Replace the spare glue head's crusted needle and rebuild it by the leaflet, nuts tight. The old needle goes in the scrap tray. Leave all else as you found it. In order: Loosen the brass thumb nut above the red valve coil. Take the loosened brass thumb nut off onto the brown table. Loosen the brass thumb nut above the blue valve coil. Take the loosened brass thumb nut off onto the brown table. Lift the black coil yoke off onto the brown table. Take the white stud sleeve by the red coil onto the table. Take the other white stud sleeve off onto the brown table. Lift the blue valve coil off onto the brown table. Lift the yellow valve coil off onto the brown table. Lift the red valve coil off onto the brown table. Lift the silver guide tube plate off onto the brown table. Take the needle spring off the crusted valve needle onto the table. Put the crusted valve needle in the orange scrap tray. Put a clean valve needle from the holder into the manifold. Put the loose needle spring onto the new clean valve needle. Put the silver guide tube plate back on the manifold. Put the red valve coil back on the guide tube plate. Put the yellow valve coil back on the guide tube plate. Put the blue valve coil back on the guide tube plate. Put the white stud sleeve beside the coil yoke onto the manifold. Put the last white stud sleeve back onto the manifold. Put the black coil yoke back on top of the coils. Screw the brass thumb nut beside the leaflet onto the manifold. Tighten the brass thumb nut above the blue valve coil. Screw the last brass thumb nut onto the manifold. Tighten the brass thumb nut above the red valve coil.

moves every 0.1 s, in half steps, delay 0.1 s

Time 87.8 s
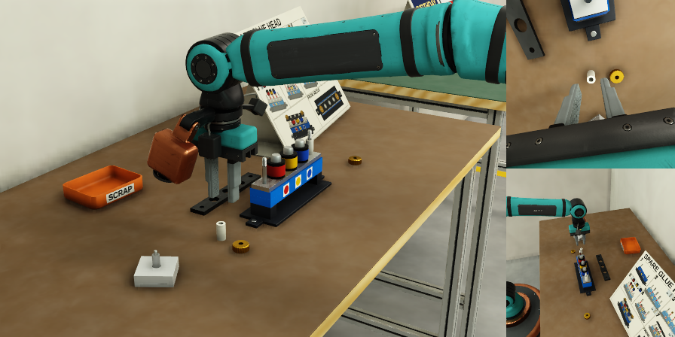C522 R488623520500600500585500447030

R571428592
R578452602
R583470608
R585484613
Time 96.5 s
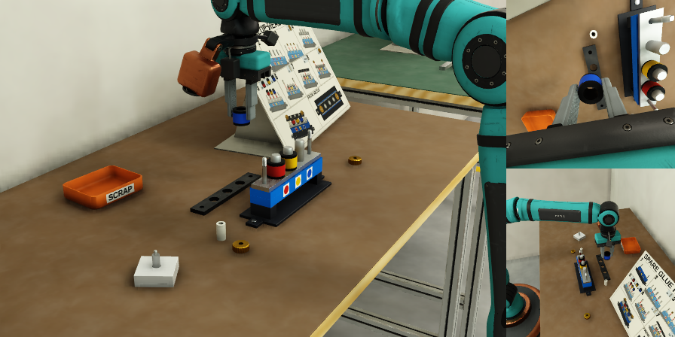C522 R492609578501600499585499447033

R441622521
R466626512
R484616505
R496586499
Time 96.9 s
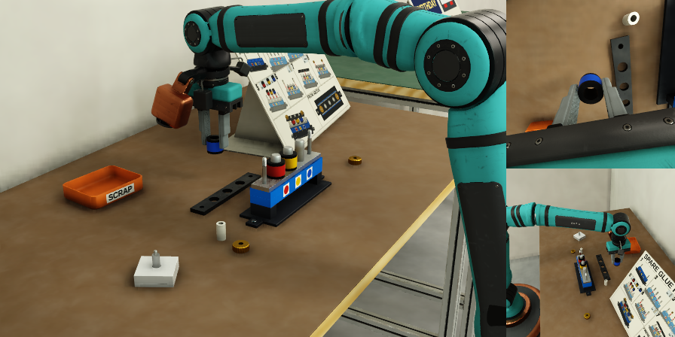C522 R480630583501600499585499447033

R500556497
R501528498
R501510498
hold
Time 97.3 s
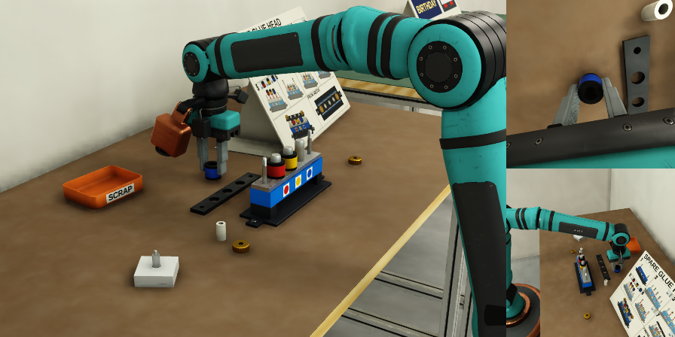C522 R480640583500600500585500447033

hold
R501498498500500500515
hold
hold
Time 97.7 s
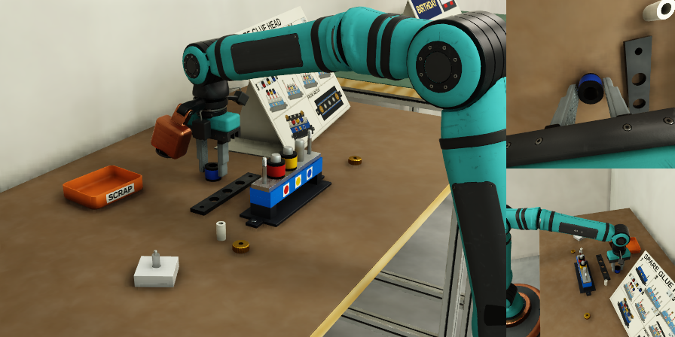C522 R480640583500600500585500447048

hold
R502486497
R502466497
R504434495
R509400492
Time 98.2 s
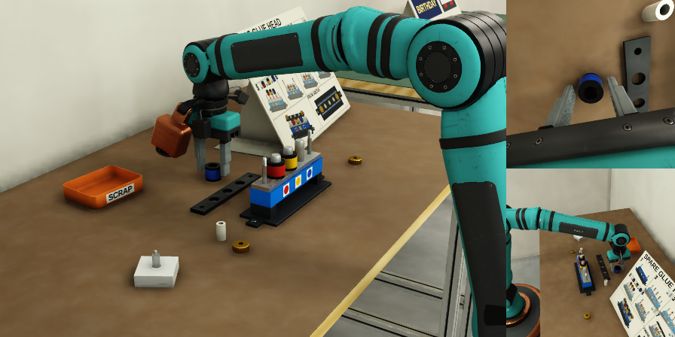C522 R480638583500600500585500447048

R522380481
R543374467
R567392451
R590420435
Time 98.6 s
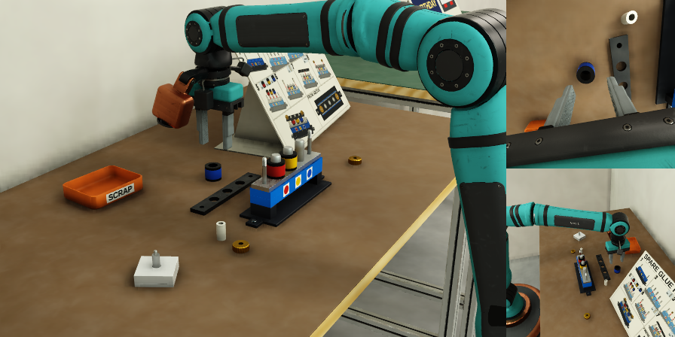C522 R484620580500600500585500447048

R605450424
R614474416
R615490414
R614500416
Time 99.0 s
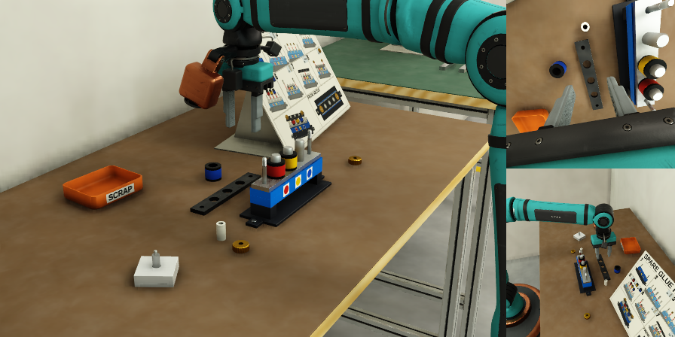C522 R500611568500600500585500447048

R598508427
R571518446
R543536467
R519556485
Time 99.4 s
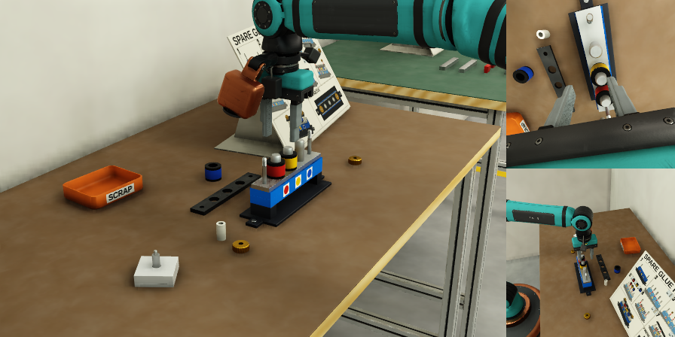C522 R516613556500600500585500447048

R509560494
R504546498
R501524498
hold
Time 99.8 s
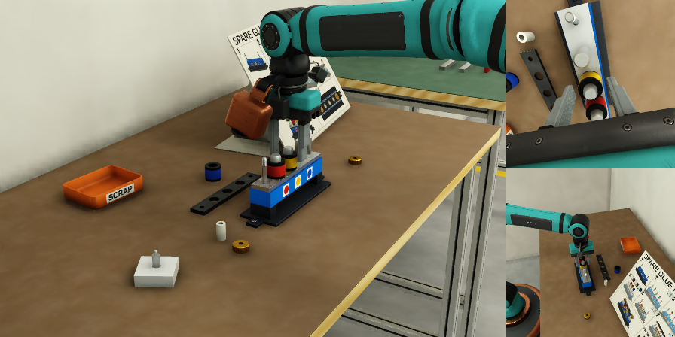C522 R517622556500600500585500447048

hold
R501498498
R501498498500500500460
R501498498500500500460
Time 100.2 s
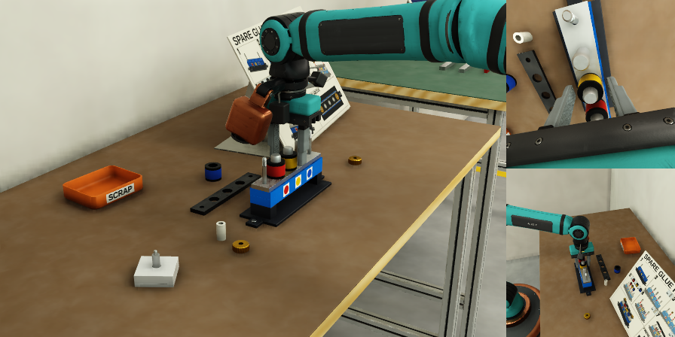C522 R517623556500600500585500447037

R501498498500500500463
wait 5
R502476497
R502452497
R501420498
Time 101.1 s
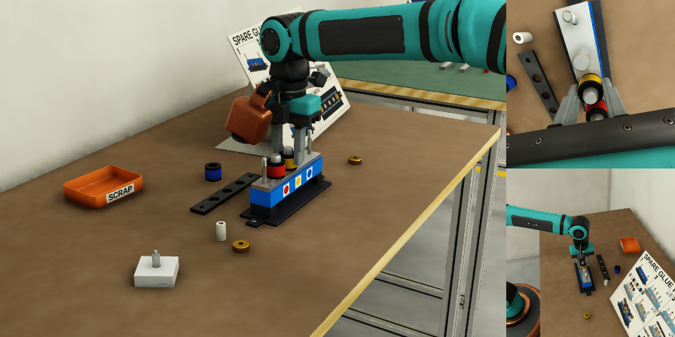C522 R517622556500600499585499447033

R498406496
R485416486
R466440469
R436468446
